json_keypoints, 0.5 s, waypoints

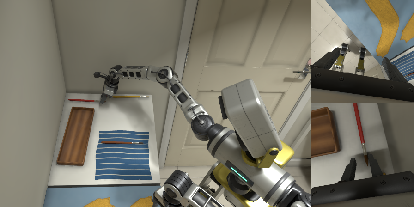R 134 -819 36, 28 -24 -93, -65 -76 0, 33. L 400 -54 252, 0 0 -100, 0 -100 0, 110. Base. Camera 771 169 1170, -52 -49 -70, -74 66 9
{"right": {"points": [100.9, -789.5, 147.5, 151.6, -798.3, 35.9, 117.3, -838.7, 36.2]}, "left": {"points": [400.3, -53.9, 371.6, 400.3, -118.9, 251.6, 400.3, 11.1, 251.6]}, "base": [0.0, 0.0, 0.000]}

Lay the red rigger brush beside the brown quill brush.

{"right": {"points": [124.4, -807.1, 141.4, 179.3, -831.5, 34.2, 145.1, -871.7, 39.0]}, "left": {"points": [400.2, -53.7, 371.9, 400.2, -118.7, 251.9, 400.2, 11.3, 251.9]}, "base": [-0.2, 0.0, 0.000]}
